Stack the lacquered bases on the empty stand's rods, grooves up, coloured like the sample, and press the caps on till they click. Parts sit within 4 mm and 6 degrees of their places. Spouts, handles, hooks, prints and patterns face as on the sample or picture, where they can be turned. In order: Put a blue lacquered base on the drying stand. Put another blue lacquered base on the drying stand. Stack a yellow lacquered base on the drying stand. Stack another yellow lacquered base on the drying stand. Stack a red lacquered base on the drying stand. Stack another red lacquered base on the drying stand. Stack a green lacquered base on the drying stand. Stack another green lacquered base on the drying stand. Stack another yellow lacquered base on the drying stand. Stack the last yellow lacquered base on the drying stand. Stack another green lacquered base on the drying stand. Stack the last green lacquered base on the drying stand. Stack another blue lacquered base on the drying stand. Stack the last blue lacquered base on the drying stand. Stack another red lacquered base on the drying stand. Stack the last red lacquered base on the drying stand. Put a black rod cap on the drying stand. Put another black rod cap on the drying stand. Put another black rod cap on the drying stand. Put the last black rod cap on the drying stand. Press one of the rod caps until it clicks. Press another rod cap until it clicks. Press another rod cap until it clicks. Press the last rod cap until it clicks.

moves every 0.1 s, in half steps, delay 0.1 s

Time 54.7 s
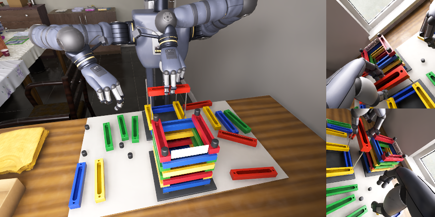C537 R459592377500600500584500445041t515519624i524575626m506575625r490540566l479539559e381556443 L506587389501600500480500598023t514473624i523436625m506436625r490458556l478458551e576528443

L500526500
L500532500
L500550500
L500570500e496528486
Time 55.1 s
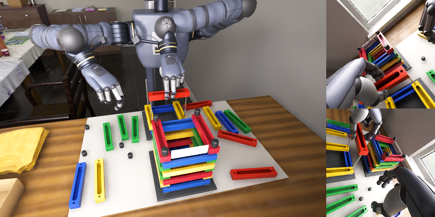C537 R458592377500600500584500445041t515519624i524575626m506575625r490540566l479539559e381556443 L506592389501600500480500598023t514473624i523436625m506436625r490458556l478458551e576530442

L500582500e495532484
L501586502e494538483
L501582502e494540483
L501576502e490538485
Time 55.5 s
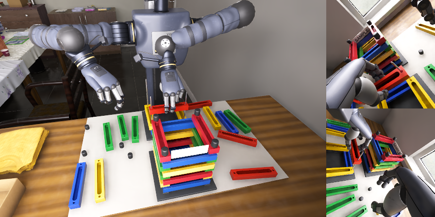C537 R458592377500600500584500445041t515519624i524575626m506575625r490540566l479539559e381556443 L506611389501600500480500598023t514473624i523436625m506436625r490458556l478458551e574540438

L500558500
L500538500
L500516500
L500504500
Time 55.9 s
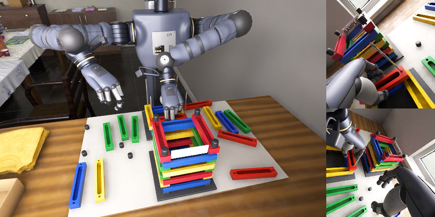C537 R458592377500600500584500445041t515519624i524575626m506575625r490540566l479539559e381556443 L506622389501600500480500598023t514473624i523436625m506436625r490458556l478458551e573545436

hold
hold
R499510510500492500500t500502500i500498500m500499500 Lt501487497i499507498m500506498
R498522520500482500500t500509499i499495499m500496499r500500499l500500499 L500500500499500498500t500499500i500501500m500501500
R496534528500474500500t500503500i500498500m500499500r500499500l500499500 Lt500501500i500498500m500499500
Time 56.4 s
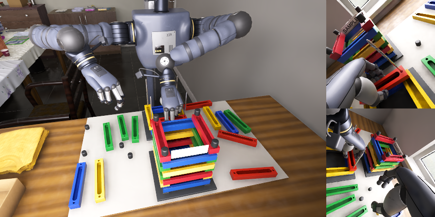C537 R459593378500600500585500447041t515519624i524575626m506575625r490540566l479539559e380557443 L506622389501600500480500598023t514473624i523436625m506436625r490458556l478458551e573545436

R495542534500468500500t500509498i500495499m500495499r500500498l500500499 L501494502t500502500i500497500m500497500
R496544538500464500500t500497501i500501501m500500501r500500501l500500501 L501472502t500503500i500496500m500496500
R497544537500464500500i500501500e492512510 L500444500t500507500i500492500m500491500r500501502l500501501
R496544538500466500500t500495501e494510509 L500416500t501506500i500492500r500503503l500501504
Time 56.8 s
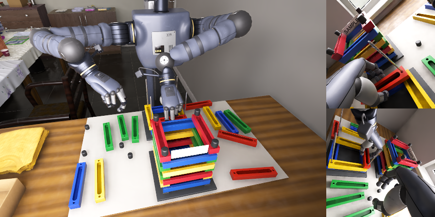C537 R458602386500600500596500471031t515525624i524571625m506571625r490540565l478539559e378561446 L506618389502600500480501598030t514477624i523432626m506432626r490458556l478458551e573542437

R496544538500466500500e494510509 L501400502501500502500t501504500r500501506l500501503
R496546538500464500500 L504392500t501501500r500501504l501502504
R496544535500464500500 L511392498500502500500r500500503l501501504e514450526
R497544537502466499500 L528400496501506497500r500500502l501501504e526454531
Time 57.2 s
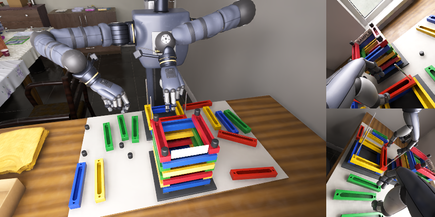C537 R457611393500600499600500493036t515521624i524572625m506572626r490540566l478539560e377563447 L506600389501600500480500598042t515482624i523425626m506425626r490460561l478460555e576534440

R496544538502466499500 L548414494501510497500r500500502e543466532
R497548537500466500500 L575452488501514494500r500500502l500500502e566490530
R498550534500468500500 L595494486501518494500r500500502e579510528
R500550523501476502500 L601528484501520494500r500500502
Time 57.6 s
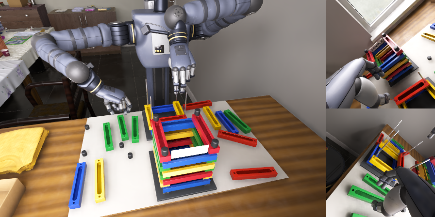C537 R456622402501600500598500522036t515521624i524572625m506572626r490540566l478539560e377566447 L519582387504600500489501599042t515482624i523425626m506425626r490460564l479461559e589528449

R500544512501486502500 L596544484500522493500
R498526504 L590556486500522493500
R498508501 L586560486500520493500
L585564489500520493500e560538531
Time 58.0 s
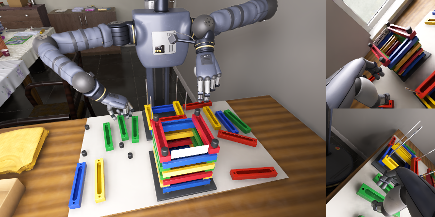C537 R455630404500600500595500531036t515521624i524572625m506572626r490540566l478539560e377568446 L539592384509600499505500600042t515482624i523425626m506425626r490460566l479461560e606537454

L585566489497520492500
R500500500 L584568487499520494500
L581568487499520494500
L581568487499520494500
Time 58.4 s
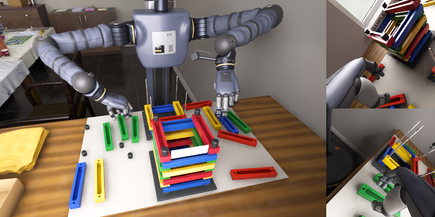C537 R456630405500600500595500531036t515521624i524572625m506572626r490540566l478539560e377568446 L555605381513599497518500598042t515482624i523425626m506425626r490460566l479461560e614544459

L582568488497520492500e535536530
L581568490497520492500e529532527
L575566491499518494500e524532523
L551560494498512497500e515530512
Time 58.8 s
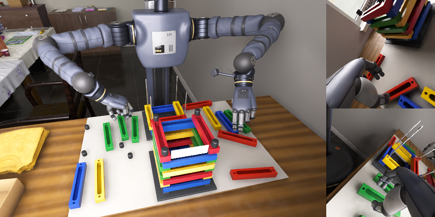C537 R456630404500600500595500531036t515521624i524572625m506572626r490540566l478539560e377568446 L573620379518598494533500594042t515482624i523425626m506425626r490460566l479461560e622552465

L524550497499506498500
L506528499
L500508500
hold
